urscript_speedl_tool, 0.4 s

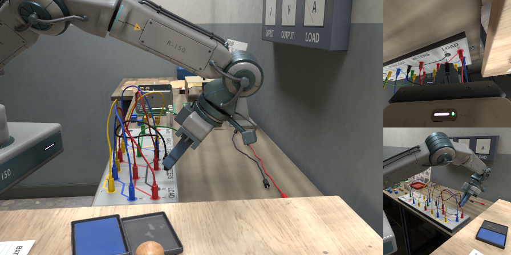R -45 264 722, -59 79 16, -26 0 -97, 10. Base. Camera 354, 0 26 96, 100 1 0

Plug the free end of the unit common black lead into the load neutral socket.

speedl(in_tool([-0.009, 0.005, 0.069, -0.04, -0.07, -0.04]), a=5)
rq_move(254)
set_base([0.000, 0.000, 0.000])
